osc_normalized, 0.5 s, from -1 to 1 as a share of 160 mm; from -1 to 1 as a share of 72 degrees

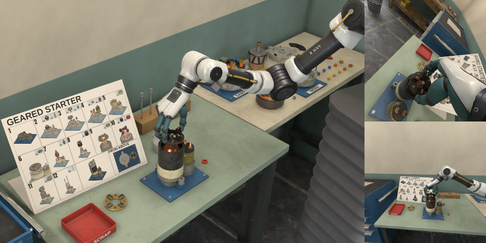R 539 -356 201, 1 0 -100, 96 26 1, 63, tips 15 8 125, 25 87 125, 6 85 125, -10 41 57, -22 41 51. Base. Camera 1203 754 1107, -44 -70 -56, -86 50 5

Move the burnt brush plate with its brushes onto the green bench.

[-0.202, -0.030, 0.187, 0.000, 0.000, 0.015, -0.01, 0.000, 0.000, 0.000, -0.006, -0.002, 0.000, 0.000, 0.000, 0.000, 0.000, 0.000, 0.000, 0.000, 0.000, 0.000, 0.000, 0.000, 0.000]
